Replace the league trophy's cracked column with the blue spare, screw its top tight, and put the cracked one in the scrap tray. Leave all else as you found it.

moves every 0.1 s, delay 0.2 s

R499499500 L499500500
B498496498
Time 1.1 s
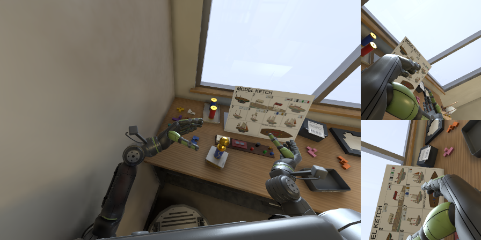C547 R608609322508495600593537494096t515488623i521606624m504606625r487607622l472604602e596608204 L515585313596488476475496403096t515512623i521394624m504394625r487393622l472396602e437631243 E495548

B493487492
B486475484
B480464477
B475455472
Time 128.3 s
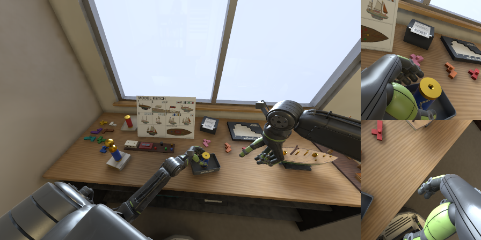C539 R570604321452588500588548503075t515502624i524592626m506592625r490540566l479540560e613546257 L532645349583556503504500400062t515492624i521414626m504415625r488415621l472412610e440633270 E527539

L478459498
L473458498e477492512
L469461498e472490512
L468466498e472489510
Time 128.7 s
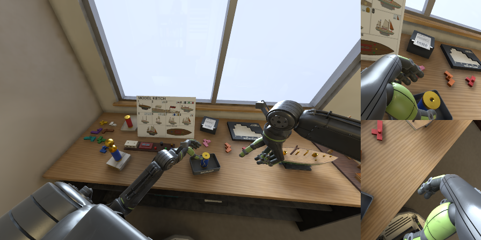C539 R570604321452588500588548503075t515502624i524592626m506592625r490540566l479540560e613546257 L523629349583556503504500400062t515492624i521414626m504415625r488415621l472412610e432630274 E527539

L472472498e475489507
L477478498e480490505
L485485499e486493504
L492491499e492496503
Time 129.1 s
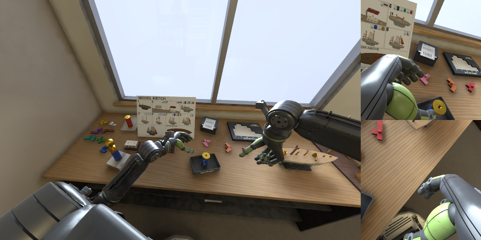C539 R570604321452588500588548503075t515502624i524592626m506592625r490540566l479540560e613546256 L511616348583556503503500400062t515492624i521414626m504415625r488415621l472412610e421626277 E527539

L496495499e497498501
Le499500500
hold
hold
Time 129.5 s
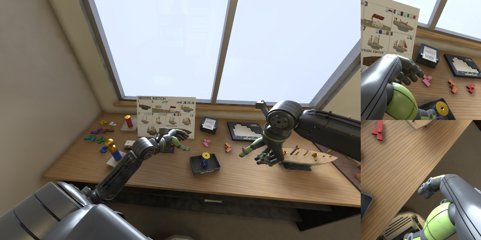C539 R570604321452588500588548503075t515502624i524592626m506592625r490540566l479540560e613546257 L509614348583556503503500400062t515492624i521414626m504415625r488415621l472412610e419625278 E527539

hold
L500499499500499500500
hold
hold
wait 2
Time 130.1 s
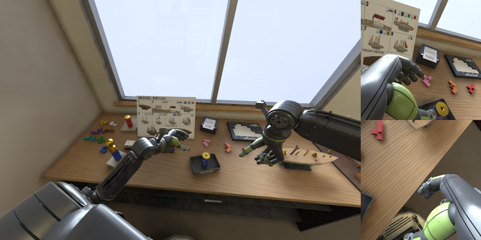C539 R570604321452588500588548503075t515502624i524592626m506592625r490540566l479540560e613546257 L509614348583556503504500400062t515492624i521414626m504415625r488415621l472412610e420625277 E527539

hold
hold
hold
hold
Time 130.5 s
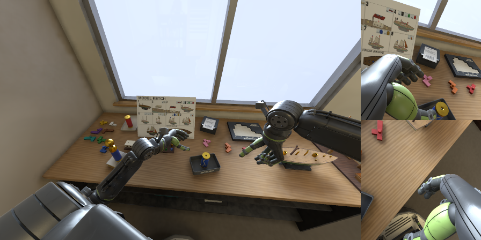C539 R570604321452588500588548503075t515502624i524592626m506592625r490540566l479540560e613546257 L509614348583556503504500400062t515492624i521414626m504415625r488415621l472412610e420625277 E527539

hold
hold
hold
hold
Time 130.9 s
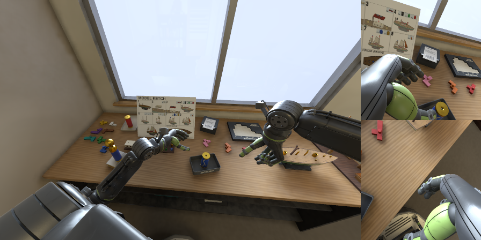C539 R570604321452588500588548503075t515502624i524592626m506592625r490540566l479540560e613546257 L509614348583556503504500400062t515492624i521414626m504415625r488415621l472412610e420625277 E527539

done
